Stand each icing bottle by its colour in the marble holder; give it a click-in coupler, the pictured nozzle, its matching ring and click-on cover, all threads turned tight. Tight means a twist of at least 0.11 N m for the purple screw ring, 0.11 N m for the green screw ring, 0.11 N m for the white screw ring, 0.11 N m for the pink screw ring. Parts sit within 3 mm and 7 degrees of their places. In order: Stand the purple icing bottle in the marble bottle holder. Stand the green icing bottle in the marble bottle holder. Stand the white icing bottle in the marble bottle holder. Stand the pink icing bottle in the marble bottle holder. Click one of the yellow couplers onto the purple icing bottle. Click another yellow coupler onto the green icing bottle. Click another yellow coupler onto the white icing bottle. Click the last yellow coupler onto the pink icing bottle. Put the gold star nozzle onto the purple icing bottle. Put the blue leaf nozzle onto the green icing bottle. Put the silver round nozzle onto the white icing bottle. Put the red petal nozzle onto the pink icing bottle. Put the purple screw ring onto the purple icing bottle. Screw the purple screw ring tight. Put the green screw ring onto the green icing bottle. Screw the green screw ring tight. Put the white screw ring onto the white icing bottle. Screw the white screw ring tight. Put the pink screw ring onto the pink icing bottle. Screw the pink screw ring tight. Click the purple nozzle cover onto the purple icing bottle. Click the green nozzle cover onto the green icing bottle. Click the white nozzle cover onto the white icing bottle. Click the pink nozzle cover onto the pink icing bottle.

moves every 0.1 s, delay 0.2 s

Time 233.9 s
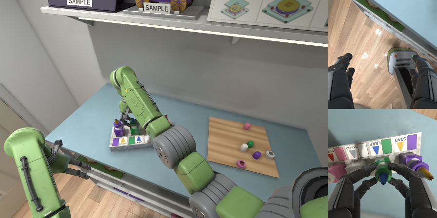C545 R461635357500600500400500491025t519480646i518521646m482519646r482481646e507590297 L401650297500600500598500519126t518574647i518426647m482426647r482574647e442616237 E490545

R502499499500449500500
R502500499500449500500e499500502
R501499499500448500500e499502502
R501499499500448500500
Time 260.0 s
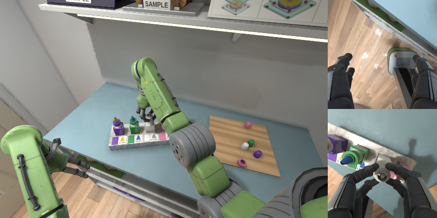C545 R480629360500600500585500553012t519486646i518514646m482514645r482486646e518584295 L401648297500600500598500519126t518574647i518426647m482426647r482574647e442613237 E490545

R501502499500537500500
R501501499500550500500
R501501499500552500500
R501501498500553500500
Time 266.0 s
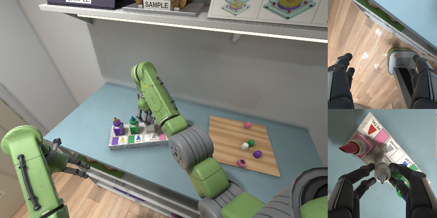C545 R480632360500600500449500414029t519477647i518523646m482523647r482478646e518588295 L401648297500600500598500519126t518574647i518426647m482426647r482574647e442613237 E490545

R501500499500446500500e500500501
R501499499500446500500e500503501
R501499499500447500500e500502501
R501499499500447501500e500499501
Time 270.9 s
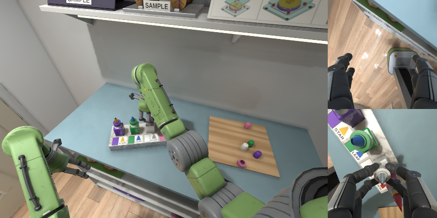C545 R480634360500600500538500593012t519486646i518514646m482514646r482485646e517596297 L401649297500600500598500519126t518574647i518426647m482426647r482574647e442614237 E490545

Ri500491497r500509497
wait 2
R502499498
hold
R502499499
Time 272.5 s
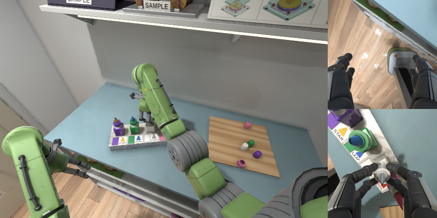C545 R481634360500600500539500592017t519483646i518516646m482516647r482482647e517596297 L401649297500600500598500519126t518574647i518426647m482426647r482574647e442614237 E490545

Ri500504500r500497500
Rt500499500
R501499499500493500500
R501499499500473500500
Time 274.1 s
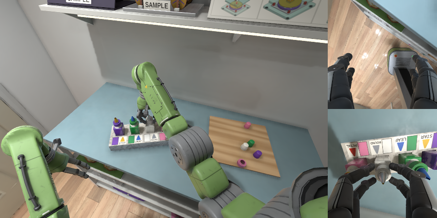C545 R481633360501600500401501486029t519477646i518522646m482522647r482478647e518588295 L401648297500600500598500519126t518574647i518426647m482426647r482574647e442613237 E490545

R501499499500445500500e500501501
R501500499500445500500e500501501
R501499499500445500500e500500501
R501499499500445500500e500500500
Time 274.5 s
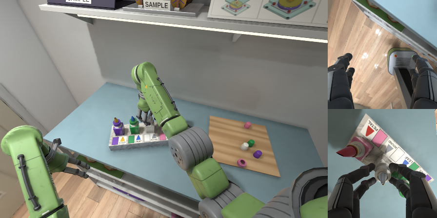C545 R481633360501600500435500424029t519477646i518522646m482522647r482478647e518588295 L401648297500600500598500519126t518574647i518426647m482426647r482574647e442613237 E490545

R501499499500444500500e500501501
R501500499500445500500e500501501
R501499499500445501500e501500501
R501499499500445501500e501499501
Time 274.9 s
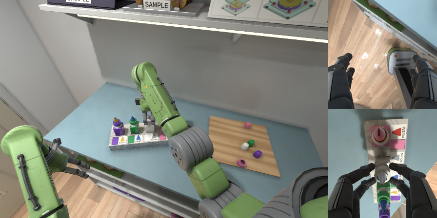C545 R481633360500600500511500401029t519477646i518522646m482522647r482478647e518588295 L401648297500600500598500519126t518574647i518426647m482426647r482574647e442613237 E490545

R502499499500445500500e500500501
R502500499500445500500e500501501
R501499499500451500500e500500501
R501499499500471500500
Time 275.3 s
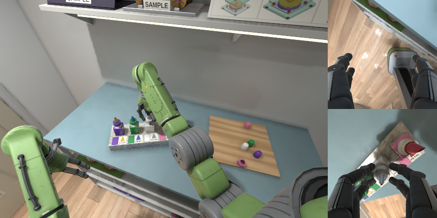C545 R481633360500600500586500449029t519477646i518522646m482522647r482478647e518588295 L401648297500600500598500519126t518574647i518426647m482426647r482574647e442613237 E490545

hold
hold
Rt500501500m500499500r500501500
Rt500506500i500496500m500495500r500505500
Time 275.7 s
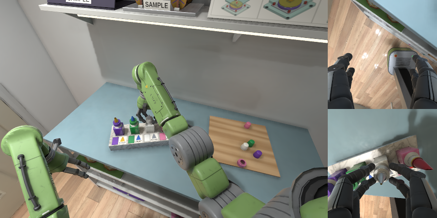C545 R481633360500600500598500482029t519477646i518522646m482522647r482478647e518588295 L401648297500600500598500519126t518574647i518426647m482426647r482574647e442613237 E490545

Rt500505500
Rt500505500i500496500m500495500r500505500
Rt500505500i500496500m500495500r500505500
Ri500496500m500495500r500501500
Rt500499500i500496500m500499500
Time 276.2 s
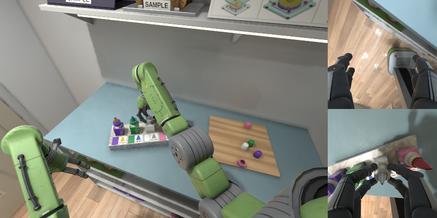C545 R481633360500600500598500482020t519483646i518518646m482518647r482482647e518588295 L401648297500600500598500519126t518574647i518426647m482426647r482574647e442613237 E490545

Rt500502500i500498500m500497499r500503499
Rt500507497i500493497m500490496r500511496
Rt500512496i500487495m500484494r500517494
Rt500512495i500485494m500482493r500518493
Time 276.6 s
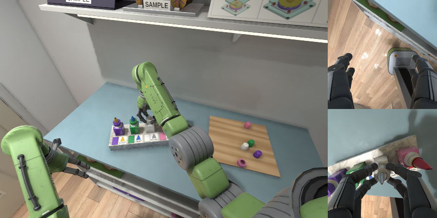C545 R481633360500600500598500482016t519484647i518516647m482517647r482482647e518588295 L401648297500600500598500519126t518574647i518426647m482426647r482574647e442613237 E490545

R501499499501516500500i500486494
R501499499501539500500m500484493
R501500499500552500500
R501500499500554500500e499507503
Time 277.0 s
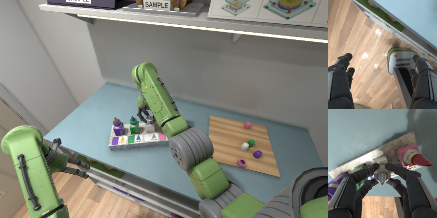C545 R481633360500600500594500465011t519487646i518514646m482514646r482485646e518589295 L401648297500600500598500519126t518574647i518426647m482426647r482574647e442613237 E490545

R501499499500555500500e499502501
R501499499500555500500e500499501
R501500499500555500500e500499501
R502500499500556500500
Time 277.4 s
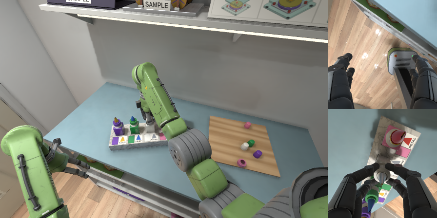C545 R481633360500600500539500408011t519487646i518514645m482514646r482485646e518592296 L401648297500600500598500519126t518574647i518426647m482426647r482574647e442613237 E490545

R502499499500555500500e499501501
R501500500500555500500e500498501
R501500499500555500500
R501500499500555500500e499501502
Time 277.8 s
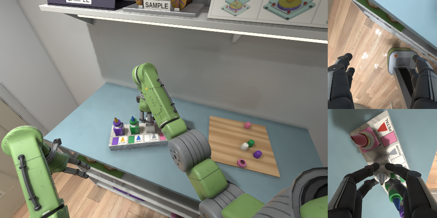C545 R481634360500600500460500409011t519487646i518514645m482514646r482485646e518593296 L401648297500600500598500519126t518574647i518426647m482426647r482574647e442614237 E490545

R502499499500556499500e500498501
R502499499500556500500e500498500
R501500499500556500500e500500501
R501500499500555500500e499500501
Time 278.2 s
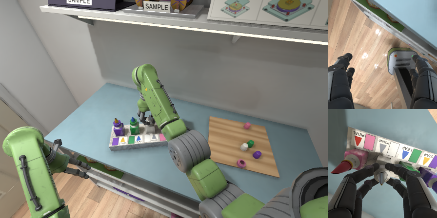C545 R481635360500600500405500468010t519487646i518513645m482514646r482485646e517594296 L401649297500600500598500519126t518574647i518426647m482426647r482574647e442614237 E490545

R501500499500555500500e499501502
R501500499500555500500e500501502
R502499499500556500500e500499502
R502499499500556500500e500499501
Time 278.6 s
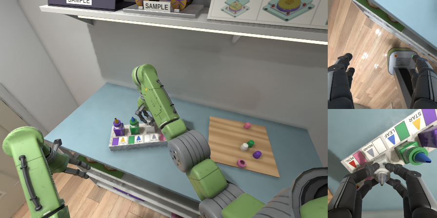C545 R480634360500600500412500547010t519487646i518513645m482514646r482485646e517594296 L401649297500600500598500519126t518574647i518426647m482426647r482574647e442614237 E490545

R501500499500555500500e500502502
R501500499500555500500
R501499499500555500500
R502499499500555500500
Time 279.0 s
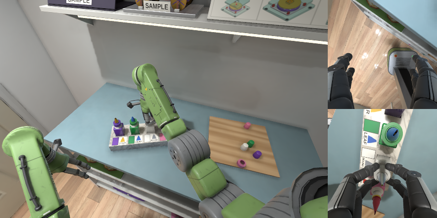C545 R481634360500600499474501597010t519487646i518513645m482514646r482485646e517594296 L401649297500600500598500519126t518574647i518426647m482426647r482574647e442614237 E490545

R502500499501539500500
R501499498501517500500
R501499498500504500500
hold
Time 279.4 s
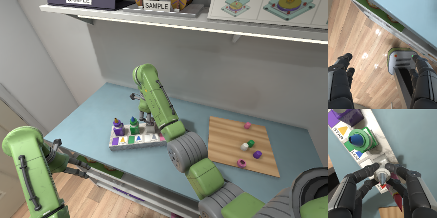C545 R481634360500600500538500592010t520487646i518513645m482514646r482485646e517598297 L401649297500600500598500519126t518574647i518426647m482426647r482574647e442614237 E490545

hold
Rt499507497i500490496m500488495r500512495
Rt499499499i500499499m500498498r500503498
Rt499492500i500507501m500507500r500494500
Rt499491501i500509502m500508501r500493501
Rt499491501i500509502m500508501r500492501
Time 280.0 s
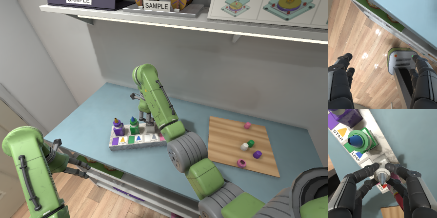C545 R481634360500600500540500592012t519486646i518514645m482514646r482485646e517598297 L401649297500600500598500519126t518574647i518426647m482426647r482574647e442614237 E490545

Ri500507501r500495501
Rt500499500i500502500m500502500r500498500
R501500499500499500500
R501500499500484500500i500499500
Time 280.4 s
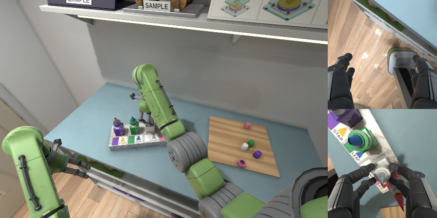C545 R481634360500600500539500592031t518476647i518523647m482523647r482477647e517598297 L401649297500600500598500519126t518574647i518426647m482426647r482574647e442614237 E490545

R501499499500462500500t500501500
R501499499500449500500
R501499499500446500500
R501499499500446500500
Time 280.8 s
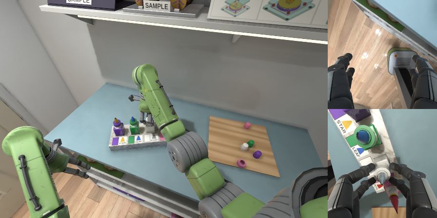C545 R481635360500600500523500597030t518477646i518523647m482523647r482477647e517597297 L401649297500600500598500519126t518574647i518426647m482426647r482574647e442614237 E490545

R501498499500446500500
R501499499500446500500
R501499499500445500500
R501499499500445500500
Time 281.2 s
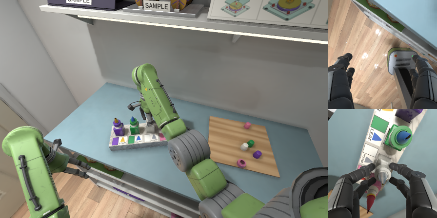C545 R481634360501600500438501579029t518478646i518523647m482523647r482477647e517593296 L401649297500600500598500519126t518574647i518426647m482426647r482574647e442614237 E490545

R501499499500446501500
R501499499500446500500e500497500
R501499499500446500500e499501502
R501499499500446500500e499502502
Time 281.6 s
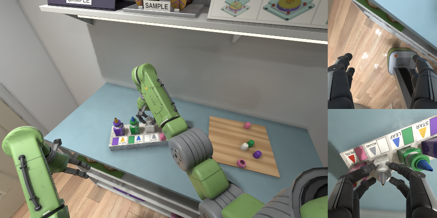C545 R481634360500600500400500509029t518478646i518523647m482523647r482477647e518589295 L401649297500600500598500519126t518574647i518426647m482426647r482574647e442614237 E490545

R501499499500446500500
R501499499500446500500e500499501
R501499499500445500500e500501501
R501500499500445500500e500501501
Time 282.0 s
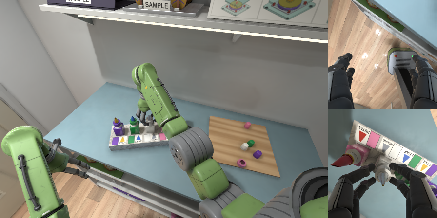C545 R481634360500600500424500435029t518478646i518523647m482523647r482477647e518588295 L401648297500600500598500519126t518574647i518426647m482426647r482574647e442613237 E490545

R501499499500446500500e500500501
R501499499500446500500e500501501
R501499499500446500500e500502501
R501500499500445500500
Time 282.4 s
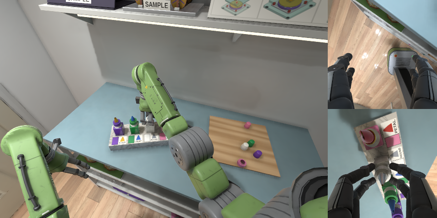C545 R481633360500600500485500401029t518478646i518523647m482523647r482477647e518588295 L401648297500600500598500519126t518574647i518426647m482426647r482574647e442613237 E490545

R501500499500445500500e500500500 Le499499501
R501499499500445501500e500503501
R501499499500447501500e500502501
R502499499500462500500e500502501
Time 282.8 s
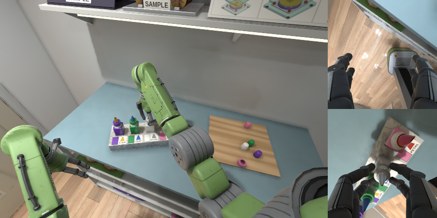C545 R481633360500600500569500428029t518478646i518523647m482523647r482477647e518588295 L401648297500600500598500519126t518574647i518426647m482426647r482574647e442613237 E490545

R502499499500483500500
hold
hold
Rt500501500i500498500m500499500r500501500
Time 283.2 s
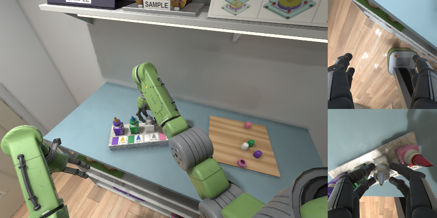C545 R481633360500600500597500474029t518478646i518523647m482523647r482477647e518589295 L401648297500600500598500519126t518574647i518426647m482426647r482574647e442613237 E490545

Rt500505500i500494500m500493500r500505500
Rm500490500
Rt500505500i500494500m500495500r500505500
Rt500505500i500494500m500495500r500505500
Rt500499500m500499500r500506500
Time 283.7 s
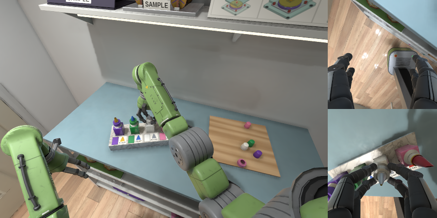C545 R481633360500600500597500474020t518482646i518518647m482517647r482481647e518589295 L401648297500600500598500519126t518574647i518426647m482426647r482574647e442613237 E490545

Rt500502499i500496498m500495498r500504498
Rt500506497i500491496m500489495r500510496
R501500499500501500500t500510496i500488494m500485494r500513494
R501499499501516500500t500508497i500491496m500488496r500511496
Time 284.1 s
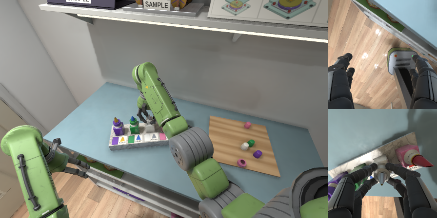C545 R481633360500600500597500474016t518483646i518514647m482515647r482483647e518589295 L401648297500600500598500519126t518574647i518426647m482426647r482574647e442613237 E490545

R501499499501538500500m500489496
R501499499500551500500i500491497r500511496
R501499499500554500500t500508497i500490496m500487495r500513495e499504503
R501499499500555500500t500510496i500488495m500485494r500514494e499500501
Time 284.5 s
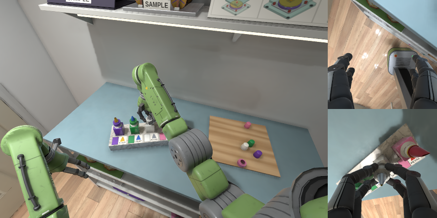C545 R481633360500600500581500441013t519484646i518513646m482514646r482484646e518591295 L401648297500600500598500519126t518574647i518426647m482426647r482574647e442613237 E490545

R501500499500555500500i500487495m500484494r500515494e500499501
R501499499500555500500
R501499499500555500500e499502501
R501500500500555500500e500499501
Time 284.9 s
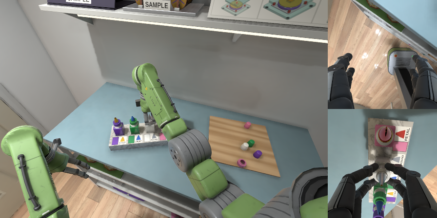C545 R481634360500600500513500401012t519485645i518513646m482514646r482484646e518593295 L401648297500600500598500519126t518574647i518426647m482426647r482574647e442613237 E490545

R502499499500555500500e500498501
R502499499500555500500e499500501
R501500499500555500500e499500501
R501499500500555500500e499499501
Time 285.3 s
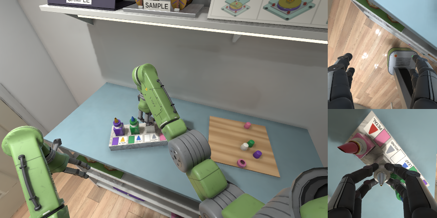C545 R481634360500600500437500423011t519485645i518513646m482514646r482484646e518593296 L401649297500600500598500519126t518574647i518426647m482426647r482574647e442613237 E490545

R501499499500555500500e499499501
R502500499500555500500e499499501
R502500499500555500500
R502499499500555500500e499502503
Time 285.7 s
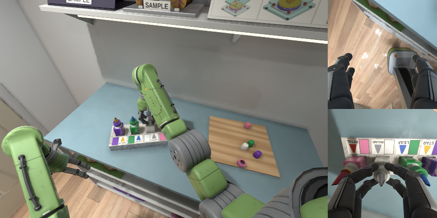C545 R481634360500600500401500483011t519485645i518513646m482514646r482484646e518593296 L401648297500600500598500519126t518574647i518426647m482426647r482574647e442613237 E490545

R501500499500555499500e499499502
R501500499500555500500e500497501
R501499499500555500500e500499501
R502499498500556500500i500487494r500515494e500502502
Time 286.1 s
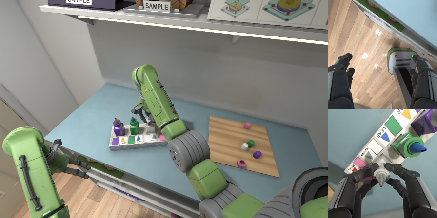C545 R480635360500600500426500568011t519485645i518512646m482514646r482485646e517594296 L401649297500600500598500519126t518574647i518426647m482426647r482574647e442614237 E490545

R502499498500556500500
R502499499500555500500
R502499499500555500500
R502499498500540500500
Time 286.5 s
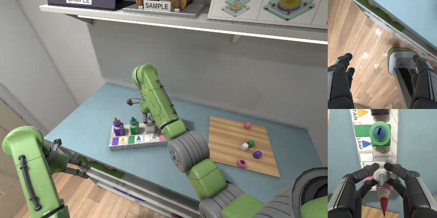C545 R481635360500600500499500600009t519486645i518511645m482514646r482485646e517595296 L401649297500600500598500519126t518574647i518426647m482426647r482574647e442614237 E490545

R502499498500519500500
hold
hold
Ri500489495m500486494r500513495
